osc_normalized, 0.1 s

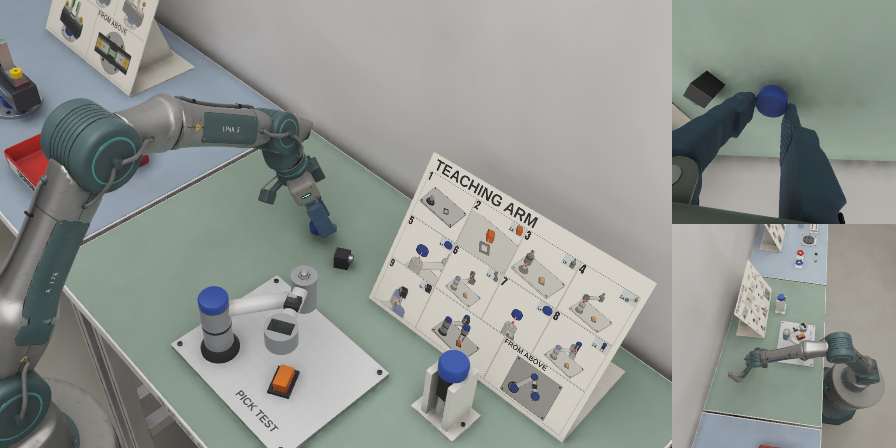R 704 24 37, 32 -15 -93, 42 91 0, 36. Base. Camera -37 -832 1134, 48 53 -70, 74 -67 0

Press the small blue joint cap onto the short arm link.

[-0.030, -0.027, 0.120, 0.000, 0.000, 0.000, 1.00, 0.000, 0.000, 0.000]
